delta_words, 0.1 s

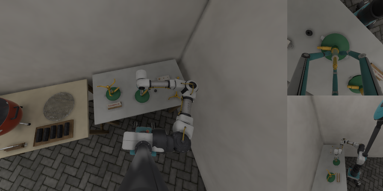R -19 903 392, 0 100 0, -92 0 -39, 33, tips 0 -22 199, 19 11 199, -20 12 199. Base. Camera 1029, 0 93 36, 100 0 0

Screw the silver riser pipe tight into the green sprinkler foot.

R right 0 ccw 34 close 1t500500500i500500500m500500500 B500500500
